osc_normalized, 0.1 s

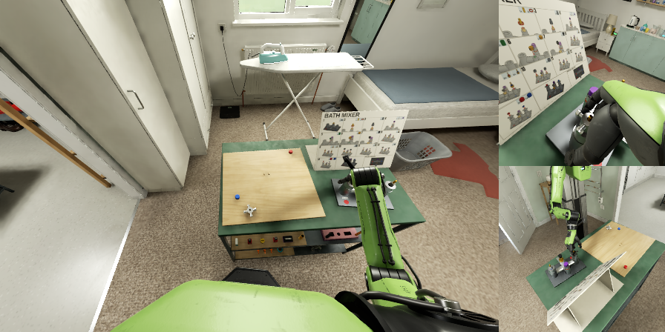R 553 -392 120, 31 14 -94, 39 -92 -1, 45, tips 15 6 124, 16 88 126, 6 44 74, -10 40 66. Base. Camera 124 6 734, 60 5 -80, 9 -100 0

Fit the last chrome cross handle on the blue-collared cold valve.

[0.000, -0.004, 0.006, 0.000, 0.000, 0.000, 0.07, 0.000, 0.000, 0.000, 0.000, 0.000, 0.000, 0.000, 0.000, 0.000, 0.000, 0.000, 0.000, 0.000, 0.000, 0.000]
